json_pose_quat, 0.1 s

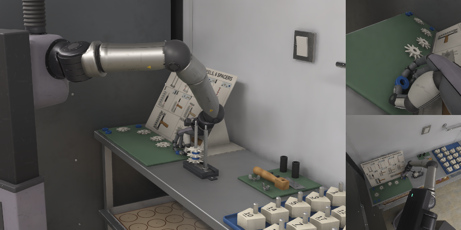R 381 -289 7, -33 17 -93, 42 91 2, 10, tips 14 23 91, 15 54 92, 6 37 55, -8 34 50. Base. Camera -977 -1277 593, 78 58 -26, 60 -80 0
{"arm": {"position": [0.381, -0.289, 0.007], "rotation": [0.185, -0.210, -0.959, -0.048], "gripper": 0.010, "thumb": [0.014, 0.023, 0.091], "index": [0.015, 0.054, 0.092], "middle": [0.006, 0.037, 0.055], "ring": [-0.008, 0.034, 0.050]}, "base": [0.000, 0.000, 0.000]}

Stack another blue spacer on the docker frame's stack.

{"arm": {"position": [0.381, -0.290, 0.015], "rotation": [0.185, -0.205, -0.960, -0.048], "gripper": 0.000, "thumb": [0.014, 0.026, 0.089], "index": [0.016, 0.050, 0.090], "middle": [0.006, 0.037, 0.054], "ring": [-0.008, 0.034, 0.049]}}
